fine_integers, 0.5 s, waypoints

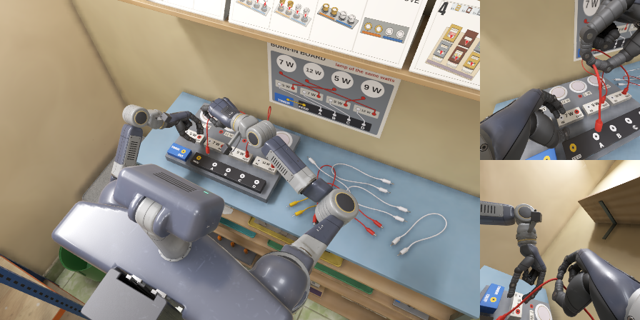R 501 247 255, 17 65 -74, 19 72 67, 0, tips 18 37 106, 21 50 107, 6 45 63, -10 43 56, -22 42 51. L 476 309 149, -1 -50 -86, -100 3 0, 26, tips 15 -26 125, 24 -67 125, 6 -67 125, -10 -40 66, -21 -39 59. Base. Camera -107 -304 1202, 44 33 -83, 48 -87 -9
50091,24700,25508,3699,28289,10886,0,1845,3680,10624,2087,4962,10737,620,4465,6269,-1001,4277,5599,-2189,4158,5097,47607,30869,14875,18962,-19488,5099,2579,1503,-2625,12469,2358,-6722,12489,594,-6688,12514,-972,-4044,6625,-2105,-3861,5910,0,0,0

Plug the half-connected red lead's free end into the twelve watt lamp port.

50087,24700,25516,3712,28265,10901,0,1814,4427,10230,2067,4306,10327,621,4440,6333,-1013,4303,5588,-2152,4159,5090,47607,30866,14879,18961,-19485,5102,2625,1521,-2633,12470,2413,-6764,12556,592,-6693,12473,-975,-4048,6644,-2071,-3872,5871,1,20,-1
